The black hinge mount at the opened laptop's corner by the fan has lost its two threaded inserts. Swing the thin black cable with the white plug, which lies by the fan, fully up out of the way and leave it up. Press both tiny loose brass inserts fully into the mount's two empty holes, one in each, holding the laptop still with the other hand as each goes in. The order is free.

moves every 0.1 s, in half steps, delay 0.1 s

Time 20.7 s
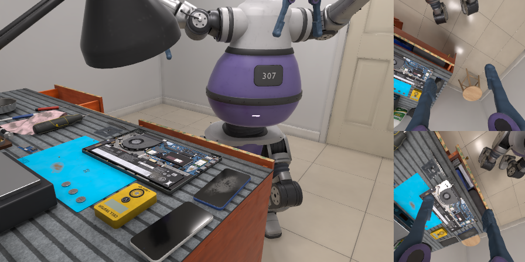C522 R464530468500600500599500514100e427468539 L567511451500600500599500514100e638468487

hold
R500504500 L500504500
R500516500e500516500 L500516500e500516500
R500530500e500532500 L500530500e500530500
R500542500e500540500 L500542500e500540500
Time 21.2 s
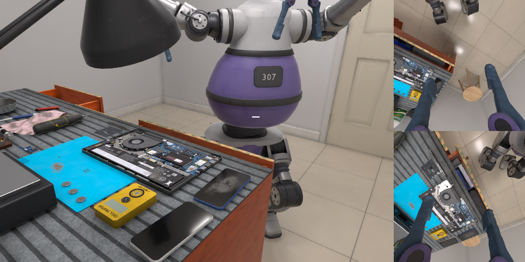C522 R465533468500600500599500514100e427472539 L567515451500600500599500514100e638471486

R500550500e499542498 L500550500e501544497
R500546500e499542498 L500546500e502544499
R500542500e500542500 L500542500e500542500
R500542500e500542500 L500542500e500542500
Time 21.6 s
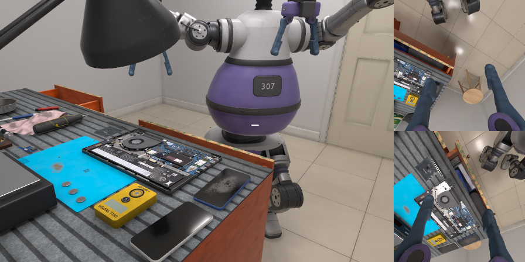C522 R465543468500600500599500514100e427479539 L567524451500600500599500514100e638478486

R500540500e500540500 L500540500e500540500
R500540500e500540500 L500540500e500540500
R500538500e500540500 L500538500e500540500
R500538500e500540500 L500538500e500540500
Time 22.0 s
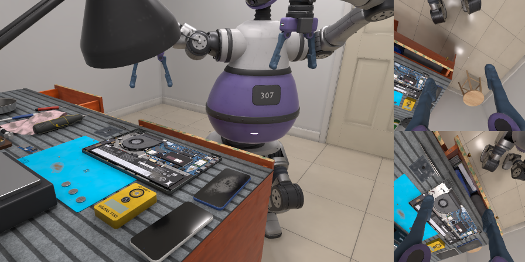C522 R465552468500600500599500514100e427488539 L567534451500600500599500514100e639488486

R500538500e500540500 L500536500e500538500
R500532500e501536502 L500532500e499536503
R500518500e503526501 L500518500e497526503
hold
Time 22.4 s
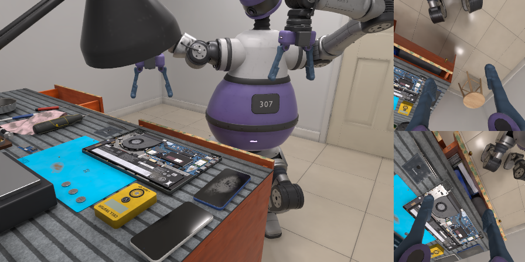C522 R465560468500600500599500514100e427497539 L567541451500600500599500514100e638496486

hold
hold
R500502500
hold
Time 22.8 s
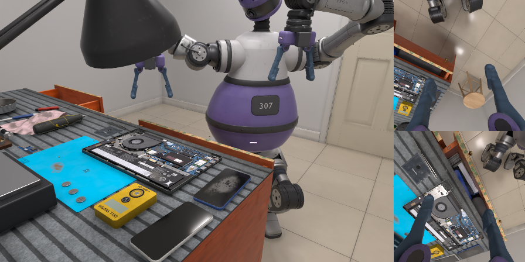C522 R465559468500600500599500514100e427498539 L567541451500600500599500514100e638497487

hold
R496500501500506500500
R490500502499516498500
R484498502497526499500e497506514
R477498502496538499500e495510521
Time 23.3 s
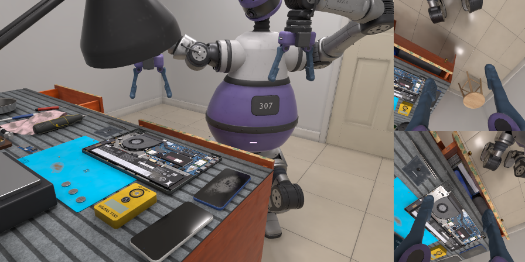C522 R463560468501600500600499508100e427498540 L567541451500600500599500514100e638497486

R471498502497550497500e495510527
R465498504496560495500e496512531
R460500508495566493500e496516536
R459502510497574491500e493520541 L500500500
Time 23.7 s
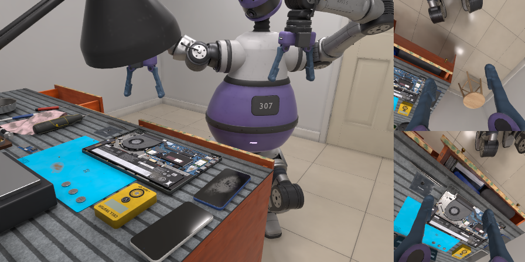C522 R456559469503600496594496466100e426501548 L567541451500600500599500514100e638498487

R457506511496580489500e495522540
R455510512497582486500e495528540
R457512516500584483500e495532540
R459516517502586482500e495536540
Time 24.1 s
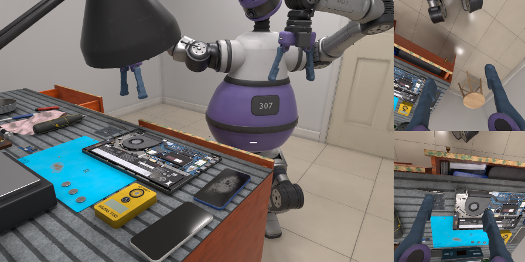C522 R446561472509599490556486418100e425507557 L567541451500600500599500514100e638498486

R463520515501586480500e496540536
R467522514503582480500e496540531
R472524512505576479500e497538527
R478526510506570476500e497538522
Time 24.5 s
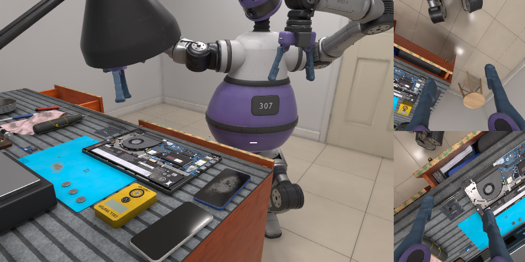C522 R439564475515598484500484401100e424514563 L567541451500600500599500514100e638498487

R483526511507562478500e497540522
R486524509506552481500e499536515
R491520505505544483500e500528513
R493516505506536487500e500524511
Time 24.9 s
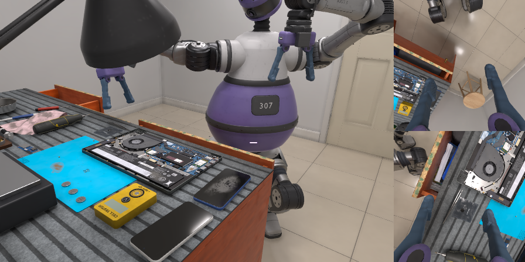C522 R435570477523595480452493413100e424523568 L567541451500600500599500514100e638498486

R495512504505524490500e499516504
R498508501502514495500e499512504
R500504500
hold
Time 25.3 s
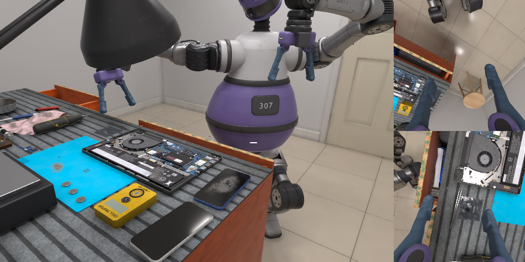C522 R434573478526594478435500424100e424527570 L567541451500600500599500514100e638497486

hold
R497510503500500500460
R494522506500500500460
R491536510500500500460
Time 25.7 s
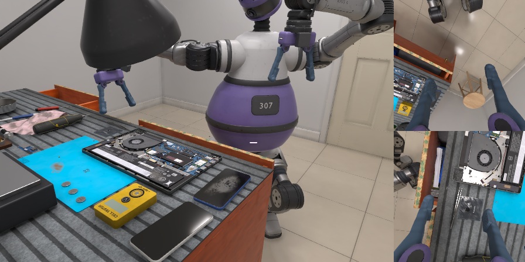C522 R434575478526594478434500424094e424527571 L567541451500600500599500514100e638497486

R489544510500500500460
R491546510500502500460
R492542507500502500469
R495532504
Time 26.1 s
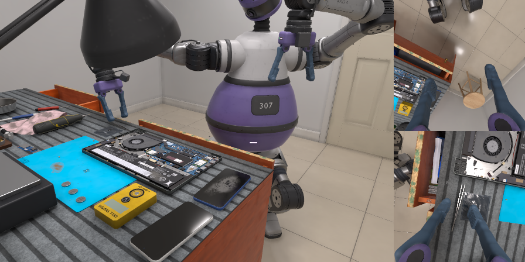C522 R432583480526594478434500425026e425527572 L567541451500600500599500514100e638497486

R499522503
R501518502
R500516500
hold
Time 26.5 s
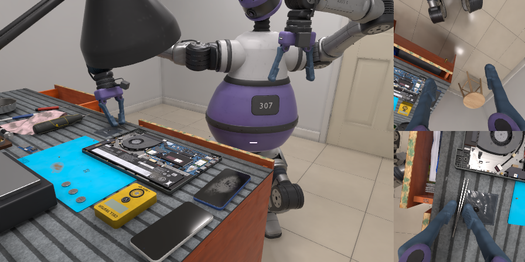C522 R431589481526594477434500425014e425527572 L567541451500600500599500514100e638497486

R500508500
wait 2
R500504500
R500500500501500497494
hold
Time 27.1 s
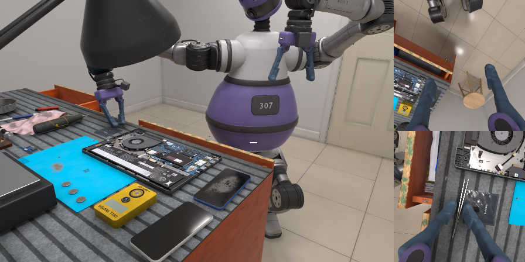C522 R431589481525594477434499425014e425526573 L568541451500600500599500514100e638497486

hold
hold
hold
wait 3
R500500500500500500497
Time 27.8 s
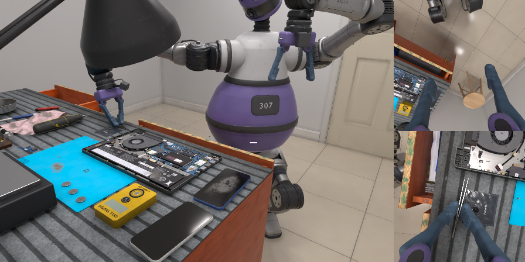C522 R431589481526594477434501425005e425527572 L567541451500600500599500514100e638497486

hold
hold
R500500500500500500508
hold
hold
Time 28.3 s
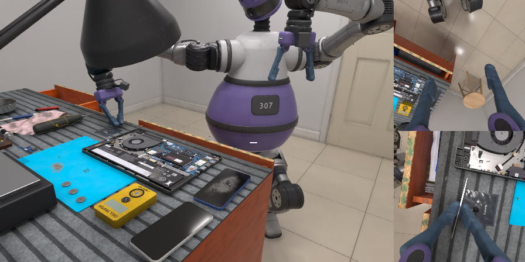C522 R431589481526594477434501425001e425527572 L567541451500600500599500514100e638497486

hold
hold
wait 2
R500500500500500500504
hold
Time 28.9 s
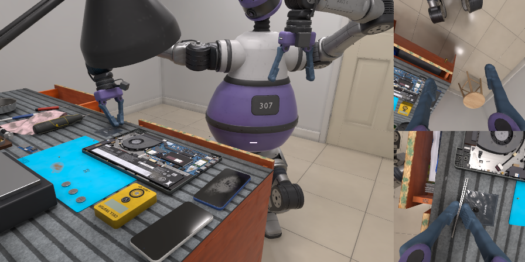C522 R431589481526594477434501425003e425527572 L567541451500600500599500514100e638497486

hold
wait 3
R500496500
R500494500
R500494500e500506500
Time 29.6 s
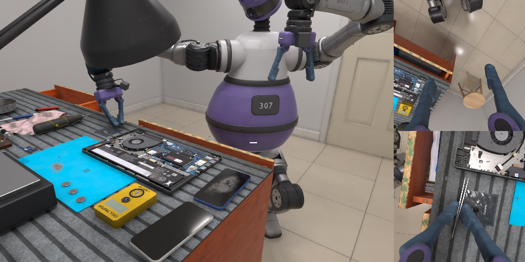C522 R431589481526594477434501425005e425527572 L567541451500600500599500514100e638497486

R499494498e499504498
R496492495501500502500e497502492
R494490494501500504500
R490490489503500503500
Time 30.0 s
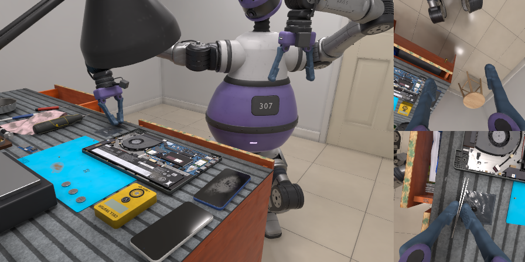C522 R431587480526594478434500425005e424527572 L567541451500600500599500514100e638498487

R485490482
R480490473503500503500
R470488464
R459488451501500504500
